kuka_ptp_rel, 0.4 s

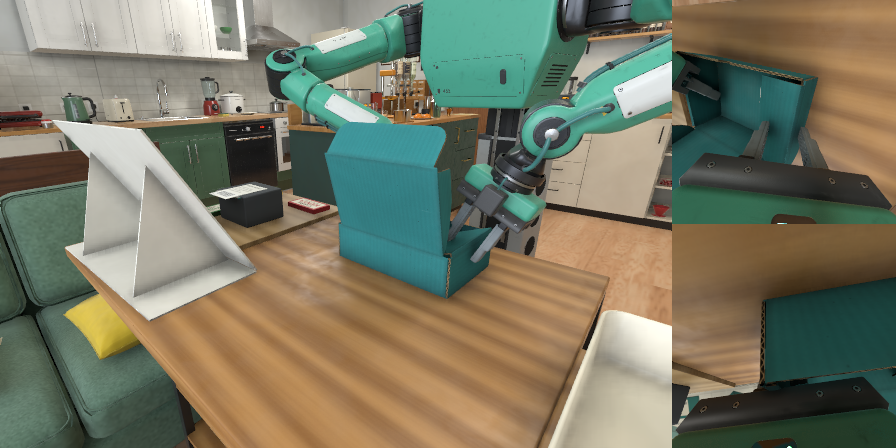R joints 75 15 -120 112 -155 77 -69, 489 4 24, 59 6 -80, -12 99 -2, 14. L joints 87 60 -122 120 72 -35 70, 459 214 66, 14 -41 -90, -7 90 -43, 44. Torso joints 702. Base. Camera 957 504 303, -58 -74 -35, -78 62 -2

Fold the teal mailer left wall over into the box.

R: PTP_REL {A1 -0.06, A2 -0.02, A3 -0.03, A4 -0.17, A5 -0.02, A6 -0.14, A7 -0.02}
R: GRIP(13.3)
L: PTP_REL {A1 -7.02, A2 -9.51, A3 2.37, A4 5.62, A5 -36.15, A6 -28.98, A7 29.82}
L: GRIP(29.4)
